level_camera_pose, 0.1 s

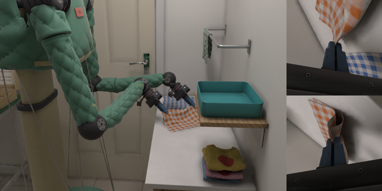R 112 631 1451, 66 68 -33, -36 67 65, 3. L 280 628 1545, 66 68 -33, -36 67 65, 2. Base. Camera 1477, -1 34 94, 100 2 0
R528658613566568467464567565003 L570657636566568467464567565002 B500500500

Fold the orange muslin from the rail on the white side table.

R525662617567566466465569564004 L568661640567566466465569564000
